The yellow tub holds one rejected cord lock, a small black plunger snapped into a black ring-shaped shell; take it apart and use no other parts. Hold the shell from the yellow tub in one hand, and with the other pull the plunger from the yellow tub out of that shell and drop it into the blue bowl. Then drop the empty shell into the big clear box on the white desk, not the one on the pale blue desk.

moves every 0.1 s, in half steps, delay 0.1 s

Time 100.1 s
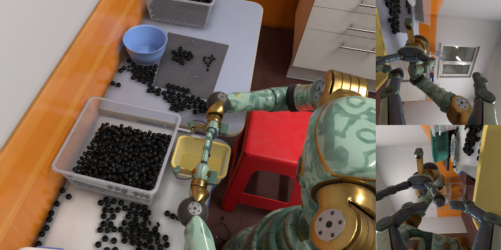C552 R516694378481500402499600500024t500482584i500517585e585703437 L515682377519490598498401490083t500549597i500450597e530691276

R497498477
R498498479
R499500487
hold
R502498499
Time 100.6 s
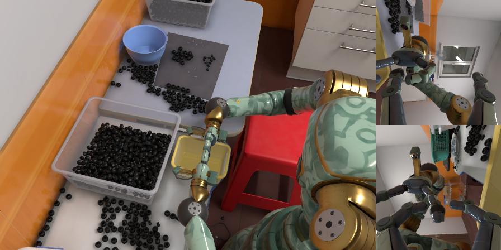C552 R515694373481500402499600500024t500482584i500517585e583704435 L516682377519490598498401490083t500549597i500451597e530691276

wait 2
R503498501 Li500500499
Rt500506500i500495500
R503498501
Ri500495500
Rt500502500i500495500
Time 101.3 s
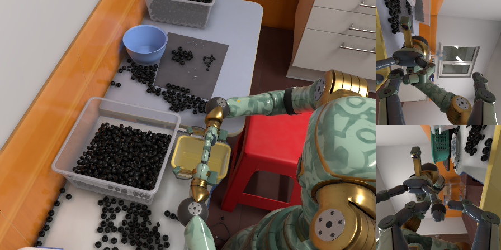C552 R515694373481500402499600500017t500486584i500514585e583704435 L516682377519490598498401490083t500549597i500451597e530691276

Rt500501500i500495500 Li500499500
Rt500502500i500495500
Rt500503500i500500499
Rt500504500i500501499
Rt500504500i500501500
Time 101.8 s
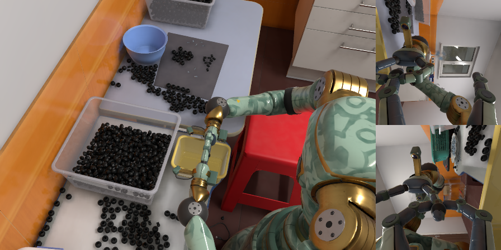C552 R515694373481500402499600500010t500489584i500510585e583704435 L516682377519490598498401490083t500549597i500451597e530691276

Rt500502500
R502498499t500504497i500490495
Rt500509492i500483487
Rt500513488i500479481 Li500501501
Rt500513489i500481484
